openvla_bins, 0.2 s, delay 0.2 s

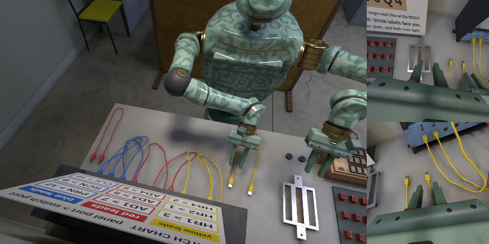R 198 157 800, -24 96 13, -94 -27 21, 27. L 399 148 648, -21 91 37, -92 -32 25, 26. Base. Camera 805, -2 -57 -82

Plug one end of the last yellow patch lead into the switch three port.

127 133 128 128 128 128 62 128 128 128 128 128 128 61 128 128 128
